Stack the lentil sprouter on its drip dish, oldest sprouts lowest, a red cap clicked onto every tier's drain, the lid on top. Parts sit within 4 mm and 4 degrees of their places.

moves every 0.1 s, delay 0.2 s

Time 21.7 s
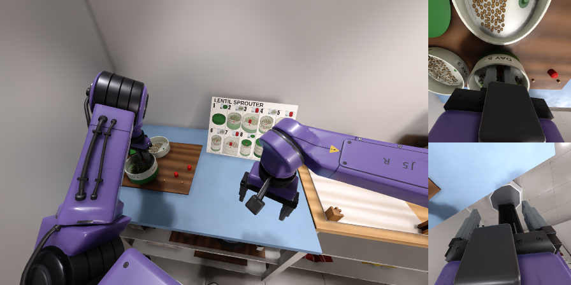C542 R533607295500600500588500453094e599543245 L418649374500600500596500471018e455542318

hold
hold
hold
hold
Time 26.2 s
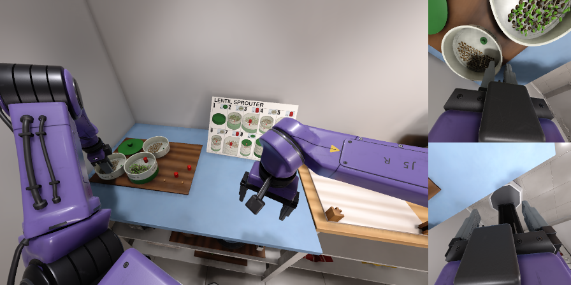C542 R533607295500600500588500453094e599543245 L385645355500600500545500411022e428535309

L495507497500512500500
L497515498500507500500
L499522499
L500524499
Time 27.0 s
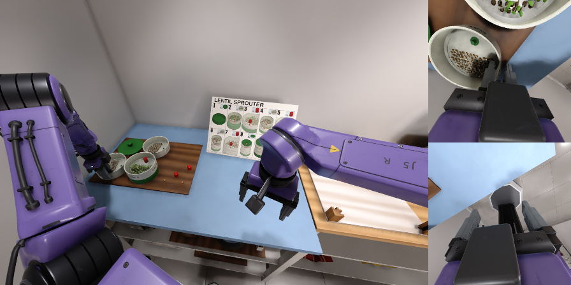C542 R533607295500600500588500453094e599543244 L382654353500600500523500403022e422540310

hold
hold
L500499500500500500477
hold
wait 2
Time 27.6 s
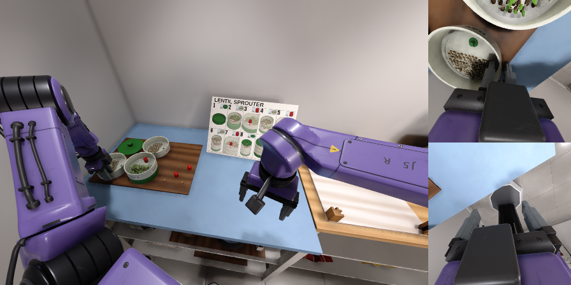C542 R533607295500600500588500453094e599543244 L382655353500600500523500403022e422540310

hold
hold
hold
hold
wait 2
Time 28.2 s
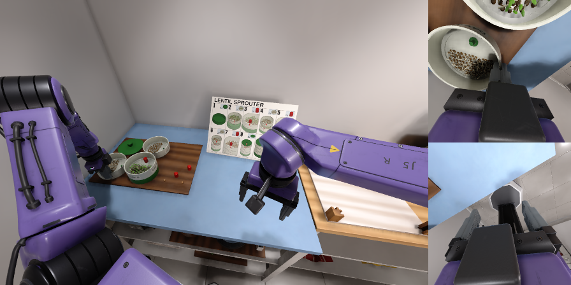C542 R533607295500600500588500453094e599543245 L382655353500600500523500403004e422540310

L501486500
L502471500500498500500
L508452502500494500500
L516442502500489500500e530470485
L525445504500483500500e537472487
L531454505500479500500e539478491
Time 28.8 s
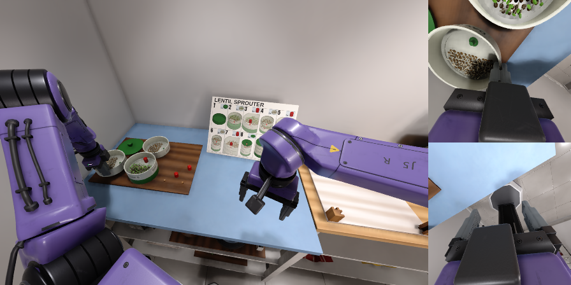C542 R533607295500600500588500453094e599543244 L383645354500600500526500403004e427533306

L533469506500476499500
L534478507500475499500
L534486507500475499500
L534491506500475500500
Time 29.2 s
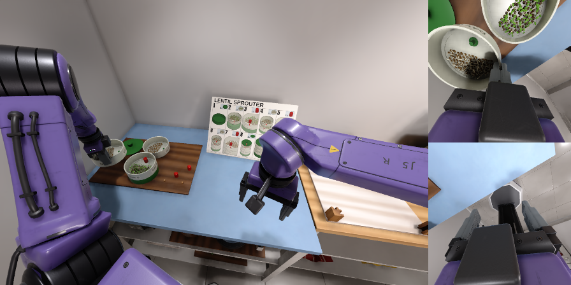C542 R533607295500600500588500453094e599543245 L393630355500600500548500413004e439527303

L535494506500476500500
L535496506500476500500
L534498507500476500500
L534499507500475499500
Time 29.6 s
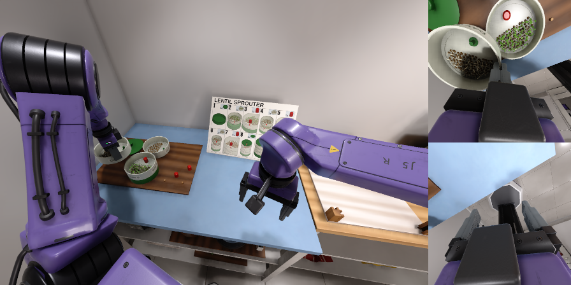C542 R533607295500600500588500453094e599543245 L404627358500600500572500430004e449526303

L534500507500475499500e530504501
L534500506501476500500
L534500506501476500500
L534500506500476500500
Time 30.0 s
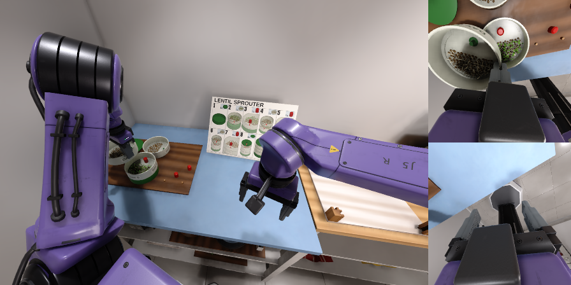C542 R533607295500600500588500453094e599543245 L416627360500600500589499454004e459527303

L534502506500476499500
L532504506500477500500
L526508506500481500500
L519511504500486500500
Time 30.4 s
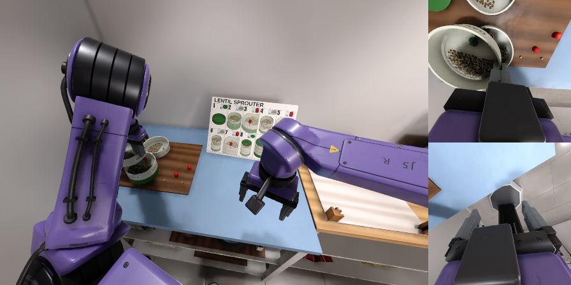C542 R533607295500600500588500453094e599543245 L427628362500600500598500481004e468528303

L511509502500492500500
hold
L501501500
hold
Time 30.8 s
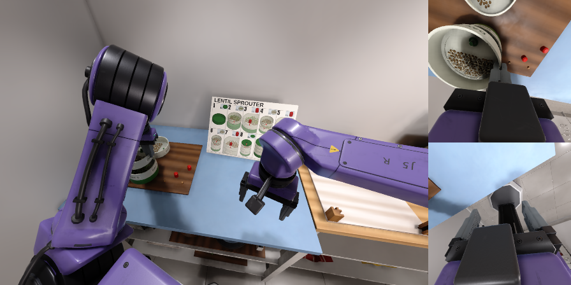C542 R533607295500600500588500453094e599543244 L433631364500600500600500497004e471530304

hold
L500506499
L499512498500501501500
L499515497
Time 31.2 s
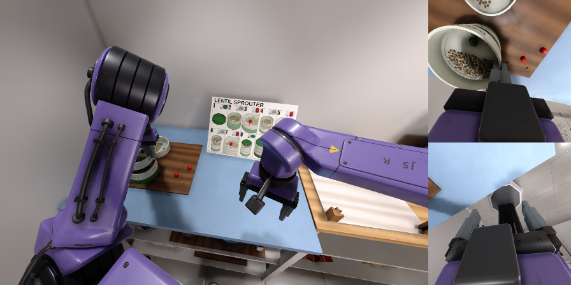C542 R533607295500600500588500453094e599543245 L433631364500600500600500497004e471530304

L499513498e502506506
L500511499e502506505
L500509500e501505505
Le500503503
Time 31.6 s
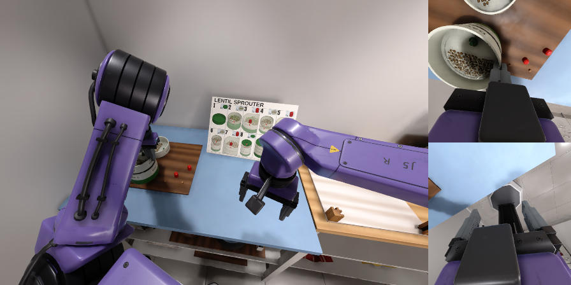C542 R533607295500600500588500453094e599543244 L433636363500600500600500496004e471532306

L500502500
hold
hold
L500501500501500500512
hold
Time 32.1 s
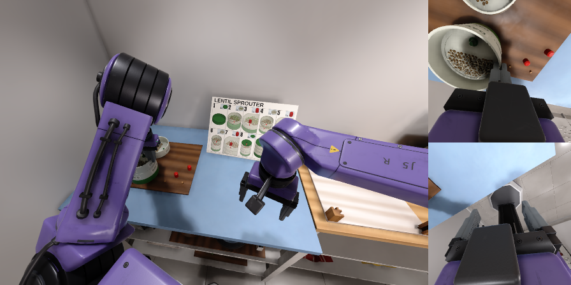C542 R533607295500600500588500453094e599543245 L433638363500600500600500496004e471533307

hold
hold
hold
hold
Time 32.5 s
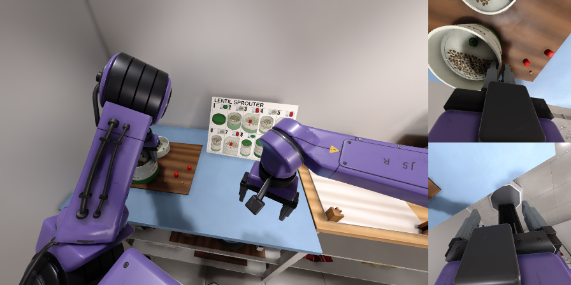C542 R533607295500600500588500453094e599543245 L433638363500600501600500496016e471533307

L500488500
L502477499500500500504
L510467498
L522467496500501500512e515489478
L538478493499502500500e523493477
L550493492499503500505e528498479
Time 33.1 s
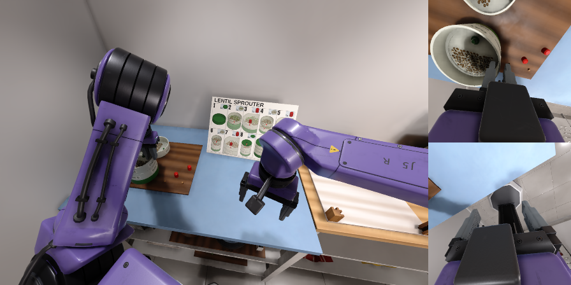C542 R533607295500600500588500453094e599543245 L435631363500600501600500496028e473529301

L551516492499503500500e526505488
L543536493500503500500e518510500
L530552495
L518557497500501499500
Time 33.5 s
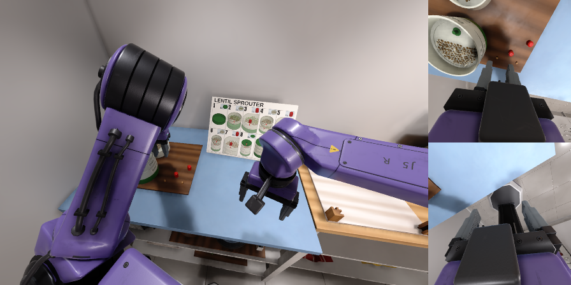C542 R533607295500600500588500453094e599543245 L450629361499600500600501493033e481530297

L509551498
L504539499
L501523500
hold
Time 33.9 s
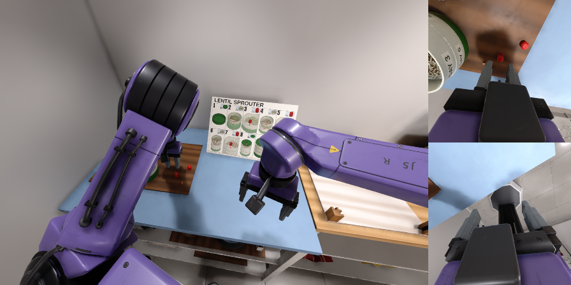C542 R533607295500600500588500453094e599543244 L456647359500600500600500492033e482536303

hold
hold
hold
L500508499
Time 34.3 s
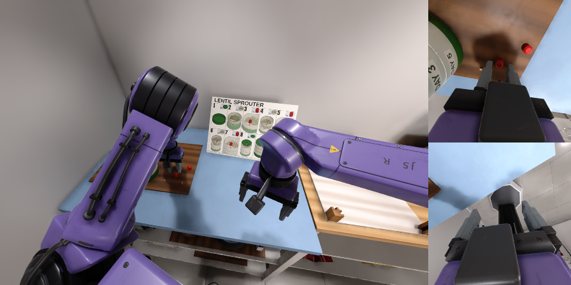C542 R533607295500600500588500453094e599543245 L457651359500600500600500492033e481537305

L500515498
L500520498
L500517499
L500511500
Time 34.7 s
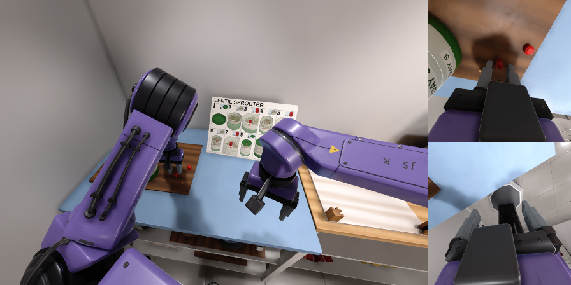C542 R533607295500600500588500453094e599543245 L456655359500600500600500492033e481539307

hold
hold
hold
L500500500500500500467
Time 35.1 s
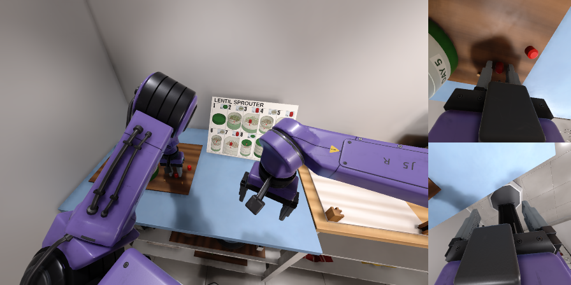C542 R533607295500600500588500453094e599543245 L456658359500600500600500492033e481540308

hold
hold
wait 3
L500487500e504495493
L499473500e505488486
